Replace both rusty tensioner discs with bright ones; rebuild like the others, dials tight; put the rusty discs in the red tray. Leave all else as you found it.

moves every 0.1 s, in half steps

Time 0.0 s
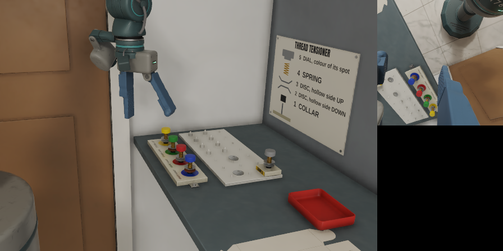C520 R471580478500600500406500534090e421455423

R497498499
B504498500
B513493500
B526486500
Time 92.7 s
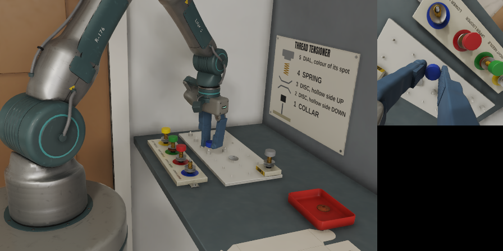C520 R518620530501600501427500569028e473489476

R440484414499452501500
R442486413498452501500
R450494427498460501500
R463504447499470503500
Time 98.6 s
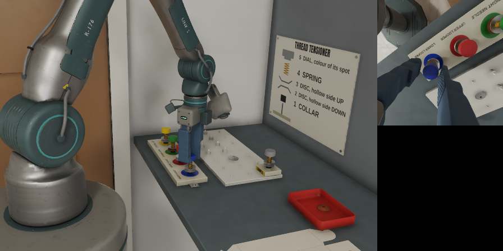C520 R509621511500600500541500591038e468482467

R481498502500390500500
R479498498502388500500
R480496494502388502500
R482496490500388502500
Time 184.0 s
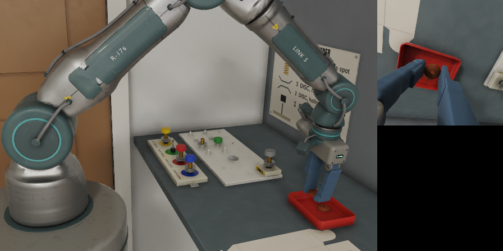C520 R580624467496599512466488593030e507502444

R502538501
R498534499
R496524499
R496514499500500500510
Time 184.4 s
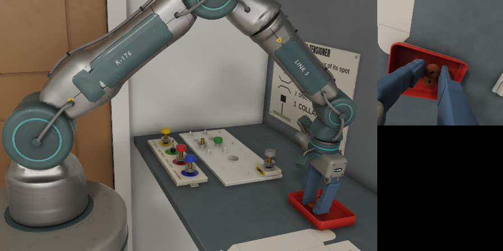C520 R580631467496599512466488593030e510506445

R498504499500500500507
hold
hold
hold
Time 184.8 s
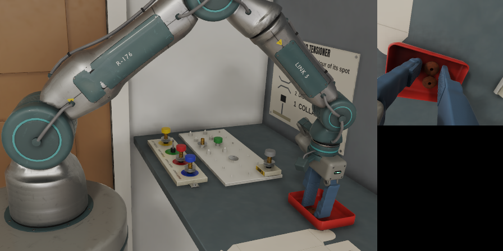C520 R580632467496599512466488593038e511506445

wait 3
R496498501
R495496505
R497488505
R498478501
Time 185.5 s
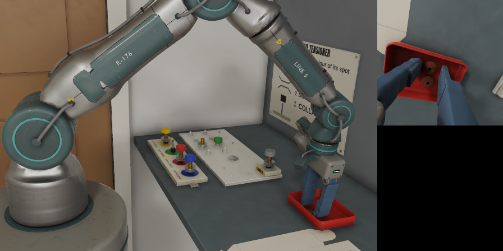C520 R580632468496599512466488593038e510506446

R496462501
R492448508
R482446528499506498500
R470454550498510499506
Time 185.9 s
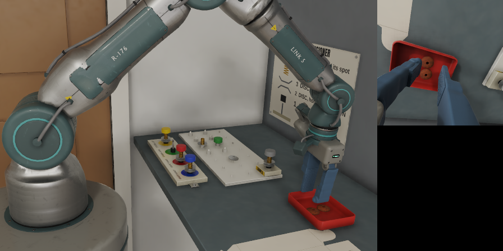C520 R579622471497599511468488594038e506501446

R460462572498514500500
R452468584498518500500
R449470590498520500500
R449472589498518500500
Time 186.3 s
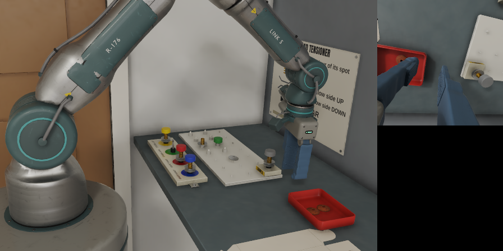C520 R569616488498600510480490597044e497495454

R450476590498518500500
R448478591498520500500
R449484593498520500500
R449490592500518500500
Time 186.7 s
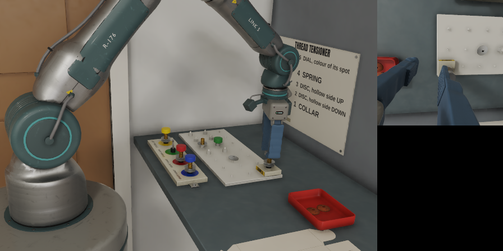C520 R559612508500600508494492600044e490493463

R450500590500518500500
R451510587498518500500
R453526585498518500500
R457542578500516502500
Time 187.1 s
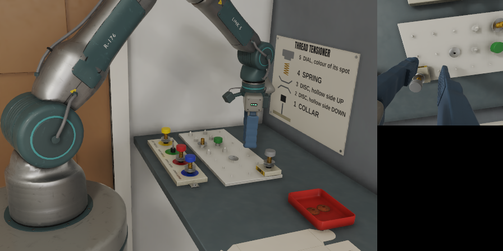C520 R548614528501600506508494600044e487496474

R464550567500514500500
R471550553500512500500
R479538532
R489522514502502500500
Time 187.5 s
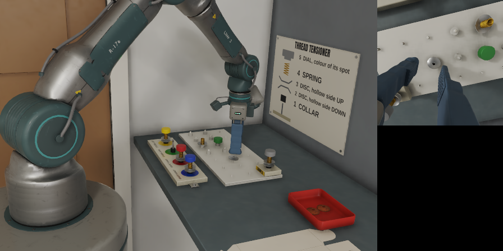C520 R542625539501600505516495599044e487502483

R495506503
hold
R498498498500500500500
hold
hold
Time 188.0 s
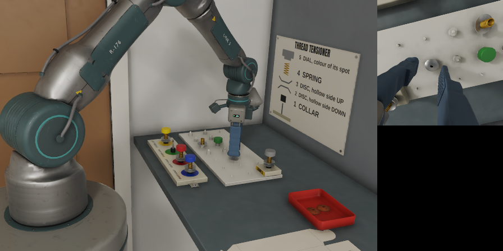C520 R542626540501600505517495598044e487503483

R496502499496500501500
R496508499492500500500
R494516499488500500500
R492518499488500502500
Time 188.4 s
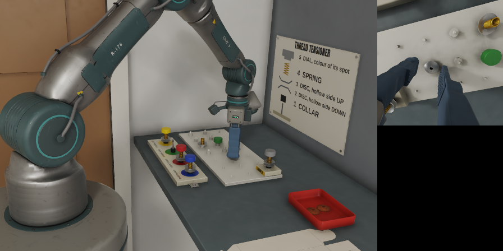C520 R541629540500600499517501599044e488505486

R494514499
R498508498498500500500
R497502492
R494498487
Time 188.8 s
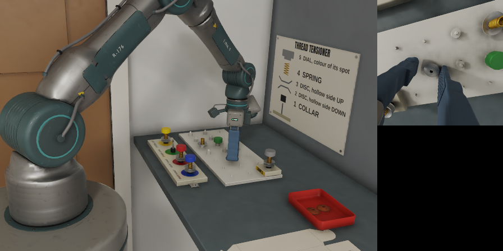C520 R541632539499600497517503599044e489507487

R494496483
R498496484
R507498489
R515498492
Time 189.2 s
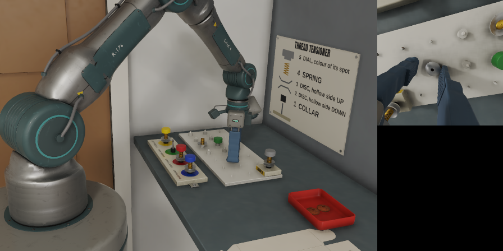C520 R541631536499600497517503599044e489506486

R521498495
R520496495
R510496488
R499498480
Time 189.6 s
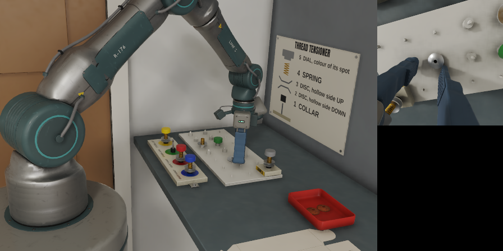C520 R545631535499600497517503599044e491507485

R494498475
R493496477
R494490487
R498486498
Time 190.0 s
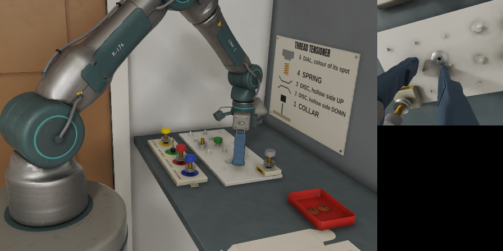C520 R544631531499600497517503599044e490505483

R498486500500506500500
R496488499502514500500
R495488497502534498500
R493486495504556497500
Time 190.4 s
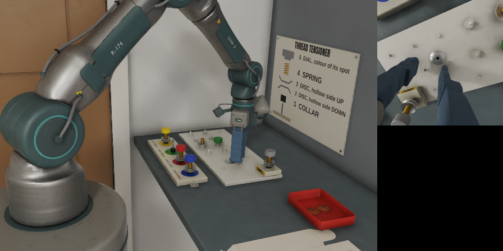C520 R544628531500600498535502594044e490503482

R490488495505576496500
R491490493507588495500
R490492495506586494500
R492492497503578494500
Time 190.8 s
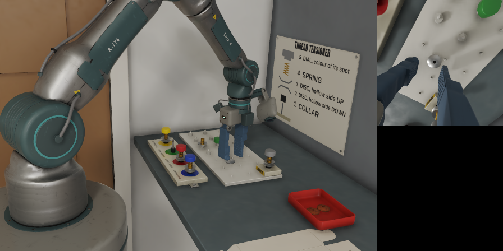C520 R542627530503600502583496556044e487500479

R492494497502558497500
R495494497502536496500
R497496497501518498500
hold
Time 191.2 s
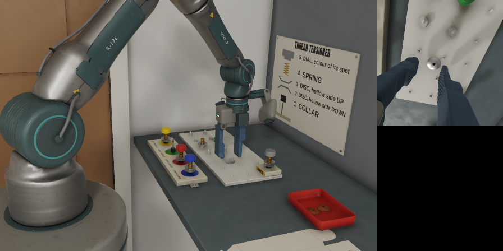C520 R542626530505600502594495534044e486498479

hold
hold
R499504502500496500490
R499512502500492500500
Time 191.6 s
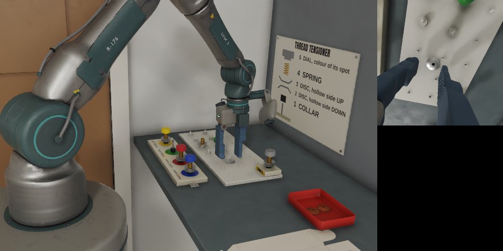C520 R542628530505600502593495536043e486499479

R500520500500492500500
R500522500500494500500
R498518499
R498510499
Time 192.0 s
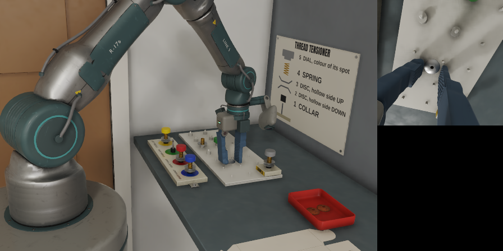C520 R542632530505600502592495540034e488502481

R498504499
hold
hold
R494504498
R489504496
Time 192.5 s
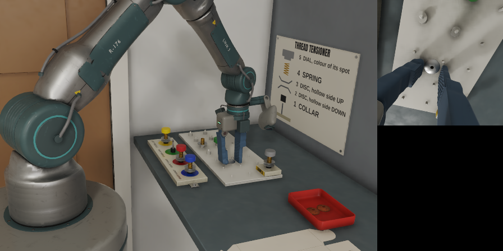C520 R542632530505600502592495540034e488502481

R480504492
R469502486
R463502484
R465502485
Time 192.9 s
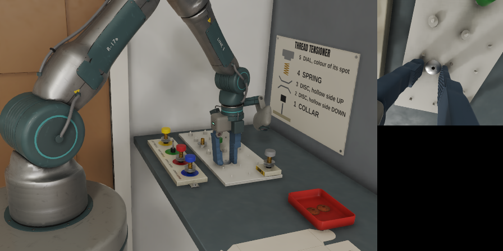C520 R538632528506600503592494539034e486499480

R467502485
R467502485
R467502485
R465502485
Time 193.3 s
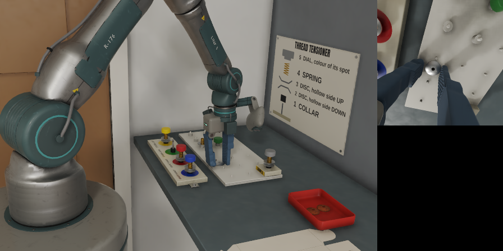C520 R532632526505600503592494539034e483496479

R465502485
R469502486
R476502489
R483502494500498500500
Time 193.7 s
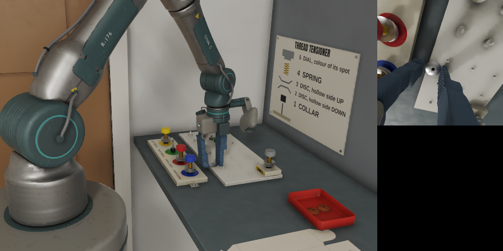C520 R527632524505600503592494540034e481494478

R490502494502500494500
R493502495505500487500
R495502496507500481500
R497502497508500477500
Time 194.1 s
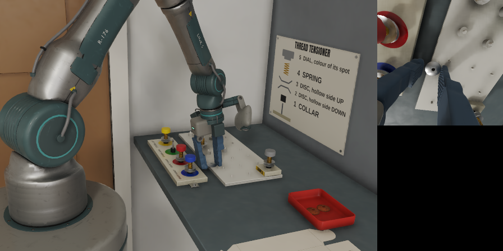C520 R527632523516598507590482539034e478492477

R497502497508500480500
R497502497506500485500
R497502497504500493500
hold
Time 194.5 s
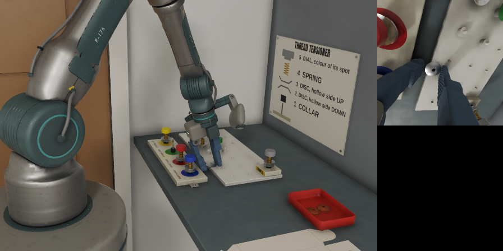C520 R527632523526596512588471538034e475490476

hold
hold
hold
R496502497498498500493
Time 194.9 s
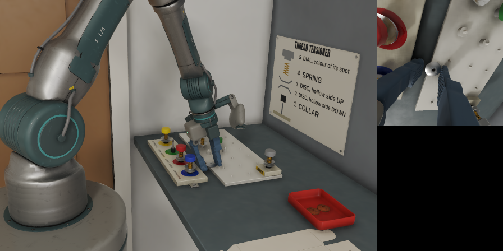C520 R527632523526596512588472538034e475490476

hold
hold
R496502497500500502500
hold
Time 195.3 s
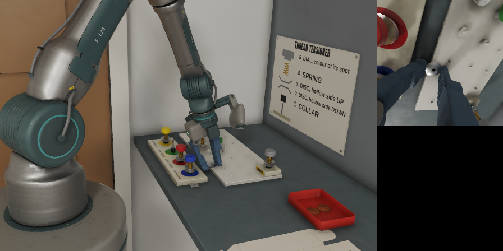C520 R527632523525596512588472538029e475490476

hold
hold
R497498497
R497494497
R498486500
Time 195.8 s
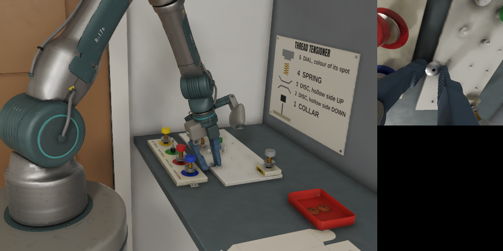C520 R526631523525596511588472539029e475490476

R498478500
R498478500
R498484500
hold
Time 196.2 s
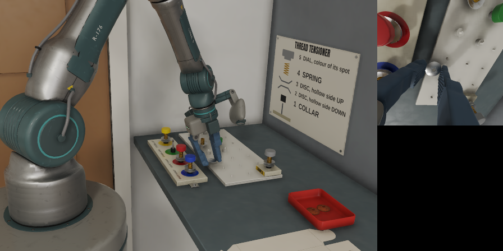C520 R526628523525596511588472538029e473488474

R498496500
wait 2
R498488500
R496474501
R484456507500498498500
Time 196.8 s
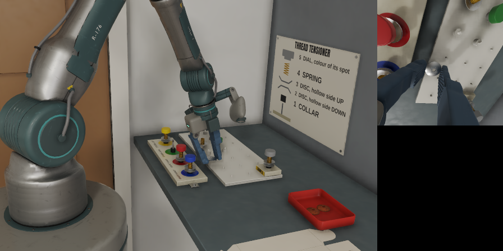C520 R526626524525596511588472539029e472487473

R472442516500496498500
R452442532500490498500
R436450545500486498500
R425468553500486498500
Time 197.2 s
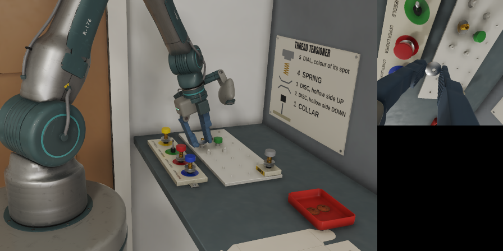C520 R517614530526596513585471544029e462482470

R420486559502484499500
R421504556502484501500
R429514548500486500500
R449524535500490500500
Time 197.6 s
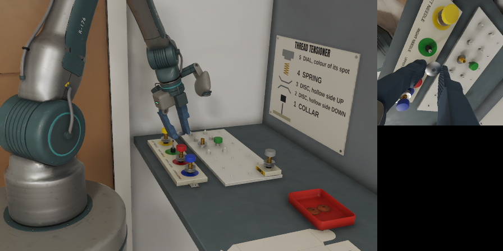C520 R501614542526595516579470553029e455482474

R471530521502492501500
R488524508
R496516500
R498506499
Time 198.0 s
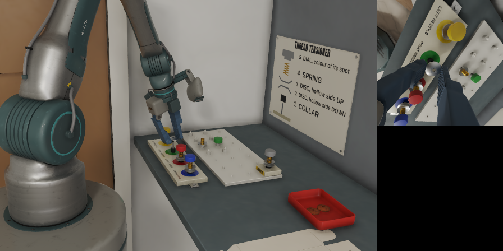C520 R497620545525595518577470556029e456484478

hold
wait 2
R499498497
R500498496
hold
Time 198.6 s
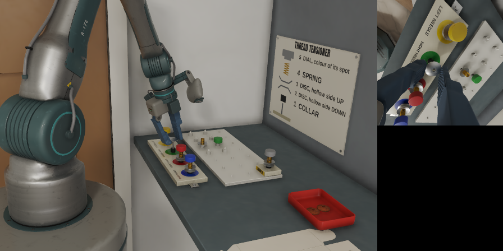C520 R497620545525595518577470556029e456484479

R501498498
hold
hold
hold
R498500499
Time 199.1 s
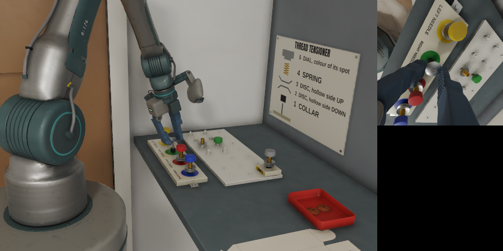C520 R497620545525595518577470556029e456484479

R497502501
R497506501
R497506501
hold
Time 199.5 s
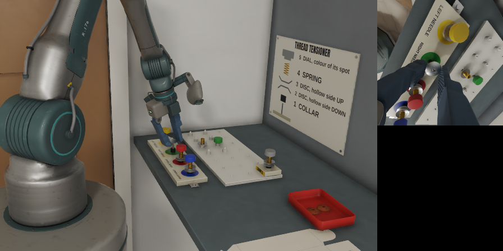C520 R497622546525595518577470556029e456485480

hold
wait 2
R499502497
R499504497
R501506498
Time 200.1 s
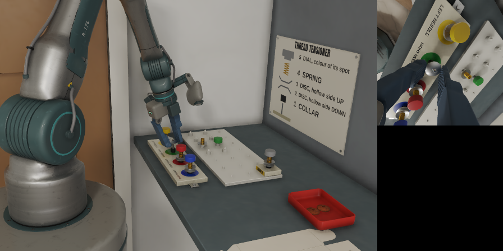C520 R497622545525595518577470556029e456485480

R501506498
R498504499
hold
hold
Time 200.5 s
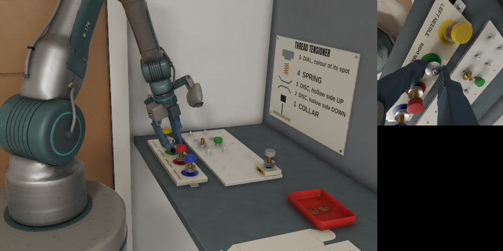C520 R497624546525595518577470556029e457486481

hold
R499502497
R499506497
R498512499
R498516499
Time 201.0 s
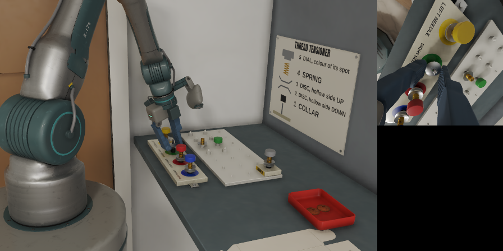C520 R497625545525595518577470556029e457487482

R499516497
R499512497501502498509
hold
R498500499500500500500
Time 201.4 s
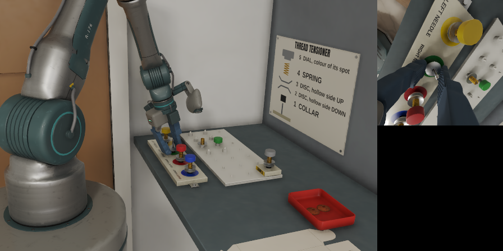C520 R497628545525595518578469555030e458488484

hold
hold
hold
R500500500
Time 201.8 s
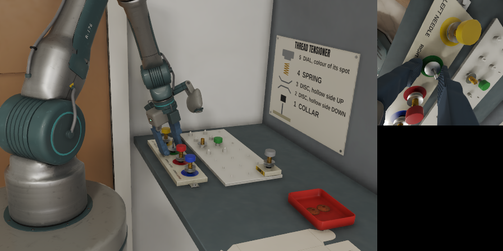C520 R497628546525595518578469555037e458488484

R504498502
R504492502
R500480500
R499458497
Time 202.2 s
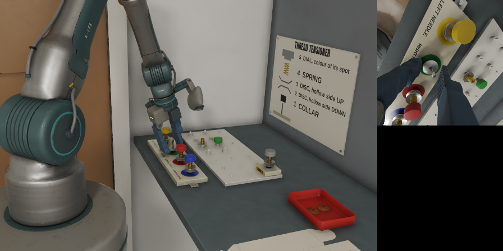C520 R497626546525595518578469555038e458488483

R499442497500498500500
R502440501499492502500
R507448509499482502503
R518468519497462503500
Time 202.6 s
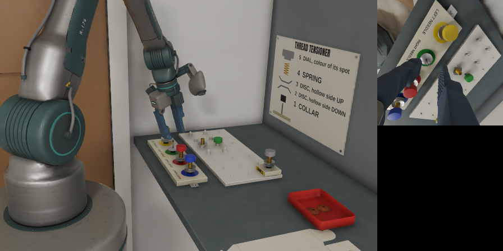C520 R499614547522595520572470563041e455483476

R527488527493444505500
R532502532491434506500
R533508535492426506500
R534512534491418505500
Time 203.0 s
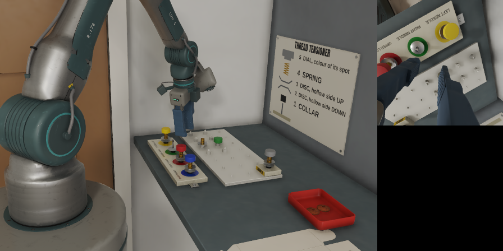C520 R506615555508598520533478592041e463487480

R538514535489410502500
R539516533487408501500
R532520525490422500500
R525524517494442498500
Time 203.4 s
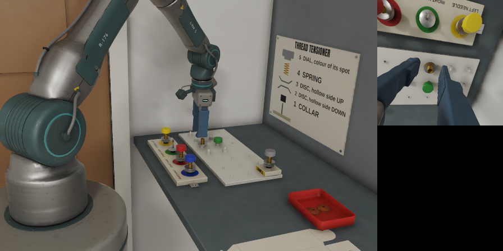C520 R514620561496599513474487596041e473497488

R511518507496468498500
R502512502498488498500
R500504500
hold
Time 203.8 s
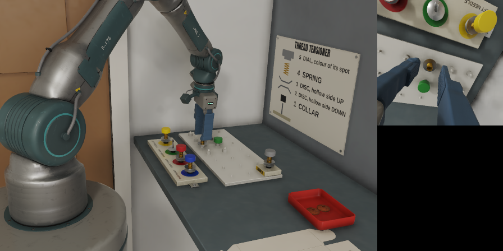C520 R515623562496599511465488593041e475500491

hold
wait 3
R496496499
hold
hold
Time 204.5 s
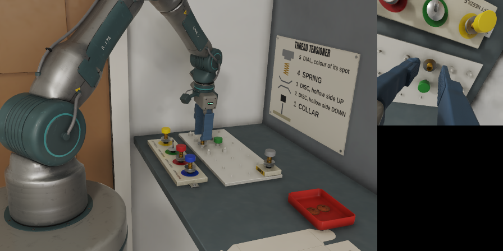C520 R515623562496599511465488593041e475500491

R498498499
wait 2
R498504499
R499512498
R501522498
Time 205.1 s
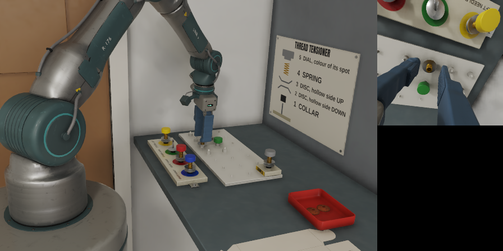C520 R515625562496599511465488593041e475501492

R501528498
R501524498
R501516496
R502506494
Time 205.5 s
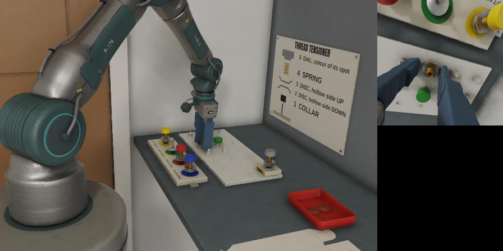C520 R516630562496599511465488593041e477504493

R500500492
hold
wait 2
R498498499500500500484
hold
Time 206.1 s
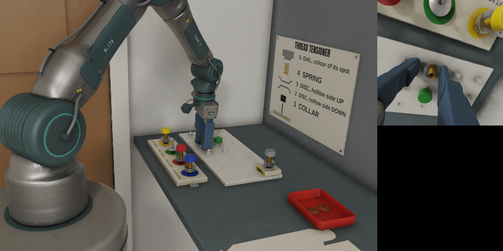C520 R516630561496599511465488593041e477503493

hold
hold
hold
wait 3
R498494499
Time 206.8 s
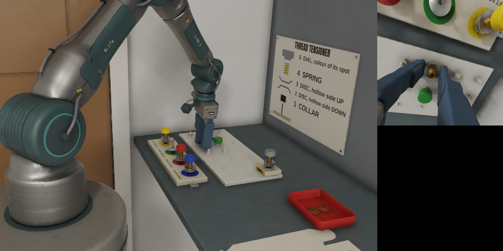C520 R516630561496599511465488593030e477503493

R498490499
R499484498
R499478498
R499476498
